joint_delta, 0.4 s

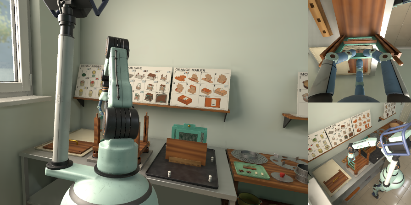R joints -35 27 86 -2 61 -113, 447 318 275, 0 4 -100, -86 52 2, 22, tips 0 -19 146, 17 9 146, -17 9 146. Torso joints 307. Base. Camera -627 -283 533, 96 25 -14, 26 -97 5

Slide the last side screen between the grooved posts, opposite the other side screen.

R556438533503527599502t500499500i501500500m499500500 B500500500
